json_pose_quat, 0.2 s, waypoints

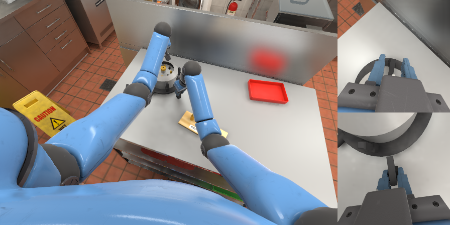R 621 64 954, 21 21 -96, 69 -72 0, 20. L 820 222 1051, 51 24 -82, 44 -90 0, 38. Base. Camera 96 14 1606, 50 11 -86, 21 -98 0
{"right": {"position": [0.621, 0.064, 0.954], "rotation": [0.057, -0.918, -0.368, -0.139], "gripper": 0.020}, "left": {"position": [0.820, 0.222, 1.051], "rotation": [0.065, -0.931, -0.214, -0.290], "gripper": 0.038}, "base": [0.000, 0.000, 0.000]}

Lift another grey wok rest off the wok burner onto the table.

{"right": {"position": [0.621, 0.064, 0.952], "rotation": [0.057, -0.918, -0.368, -0.137], "gripper": 0.010}, "left": {"position": [0.820, 0.224, 1.028], "rotation": [0.067, -0.930, -0.218, -0.288]}}
